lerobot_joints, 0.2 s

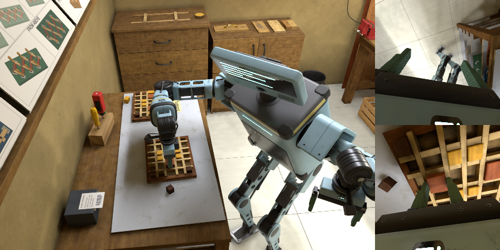R joints 112 44 -79 110 -92 98 93, 480 -201 65, 0 0 -100, -46 -89 0, 38. L joints 67 98 -2 123 117 -116 65, 299 440 249, 0 -1 -100, 47 -88 1, 110. Torso joints 378. Base. Camera 956 653 1057, -44 -64 -63, -81 58 -3
{"right_j1.pos": 112.0, "right_j2.pos": 44.5, "right_j3.pos": -78.6, "right_j4.pos": 110.5, "right_j5.pos": -92.4, "right_j6.pos": 98.0, "right_j7.pos": 92.8, "right_grip.pos": 34, "left_j1.pos": 67.0, "left_j2.pos": 97.6, "left_j3.pos": -1.8, "left_j4.pos": 123.2, "left_j5.pos": 117.4, "left_j6.pos": -115.6, "left_j7.pos": 65.0, "left_grip.pos": 100, "t1.pos": 378.1, "forward.pos": 0.0, "left.pos": 0.0, "turn_left.pos": 0.0}

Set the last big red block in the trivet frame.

{"right_j1.pos": 111.0, "right_j2.pos": 44.6, "right_j3.pos": -79.0, "right_j4.pos": 110.6, "right_j5.pos": -93.4, "right_j6.pos": 97.2, "right_j7.pos": 92.7, "right_grip.pos": 26, "left_j1.pos": 67.0, "left_j2.pos": 97.6, "left_j3.pos": -1.8, "left_j4.pos": 123.2, "left_j5.pos": 117.3, "left_j6.pos": -115.6, "left_j7.pos": 65.0, "left_grip.pos": 100, "t1.pos": 378.1, "forward.pos": -0.1, "left.pos": 0.0, "turn_left.pos": 0.0}
